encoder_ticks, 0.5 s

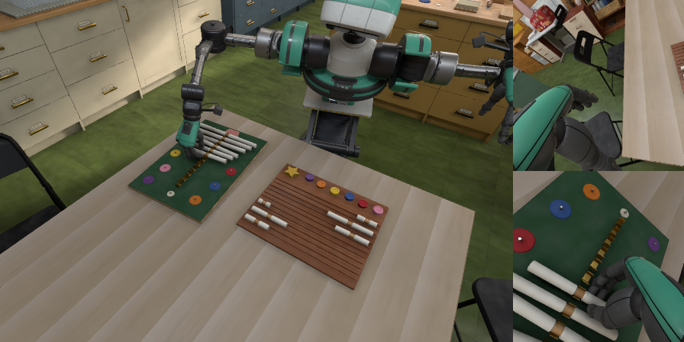R joints 62 95 -54 107 84 -65 29, 458 -457 33, -33 10 -94, 91 -22 -35, 11, tips 15 33 125, 24 59 125, 7 59 125, -10 42 56, -22 42 51. L joints 116 86 -58 119 86 -99 40, 454 366 318, 0 0 -100, -98 -18 0, 96, tips 15 12 123, 21 -106 124, 4 -106 125, -13 -107 122, -28 -104 102. Torso joints 129. Base. Camera 1214 -52 760, -69 -17 -70, -26 97 2
2753,3130,1431,3270,2998,1305,2383,11,15,33,125,24,59,125,7,59,125,-10,42,56,-22,42,51,3372,3029,1386,3399,3022,926,2504,96,15,12,123,21,-106,124,4,-106,125,-13,-107,122,-28,-104,102,129,0,0,2048

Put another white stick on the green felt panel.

2752,3130,1431,3270,2998,1306,2383,18,15,29,125,24,63,125,7,63,126,-10,42,56,-21,41,51,3372,3029,1386,3400,3022,926,2504,96,15,12,123,21,-106,124,4,-106,125,-13,-107,122,-28,-104,102,129,0,0,2048
